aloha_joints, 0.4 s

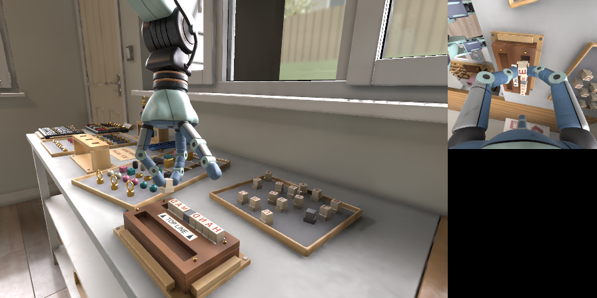R joints -11 24 109 -15 50 51, 390 38 849, -17 -20 -96, 87 -50 -6, 80, tips 0 -16 146, 14 8 147, -97 56 127. Torso joints 212. Base. Camera 183 -297 1003, 69 68 -25, 71 -71 2
[-0.190, 0.417, 1.906, -0.255, 0.875, 0.890, 0.56, 0.000, -0.016, 0.146, 0.014, 0.008, 0.147, -0.097, 0.056, 0.127, 0.212, 0.000, 0.000, 0.000]

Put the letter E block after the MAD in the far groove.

[-0.192, 0.420, 1.910, -0.260, 0.872, 0.919, 0.46, 0.000, -0.014, 0.146, 0.012, 0.004, 0.145, -0.098, 0.056, 0.126, 0.212, 0.000, 0.000, 0.000]
